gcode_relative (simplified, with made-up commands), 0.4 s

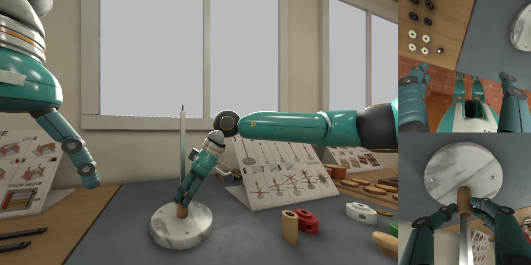R 525 -200 74, 34 36 -87, -72 70 1, 24, tips 0 -22 145, 12 17 145, -12 21 146. L 417 64 192, -1 0 -100, 0 -100 0, 126, tips 0 75 145, 12 -74 147, -12 -74 147. Base. Head -31 0. Camera 185 -46 254, 86 -51 0, -51 -86 0

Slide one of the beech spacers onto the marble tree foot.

T1 G91 G1 X0.0 Y0.0 Z0.0 A0.0 B0.0 C0.0 S48.6
T1 M100 (thumb) 0.0 -12.8 0.3
T1 M100 (index) 0.0 13.7 1.1
T1 M100 (middle) 0.0 11.7 0.2
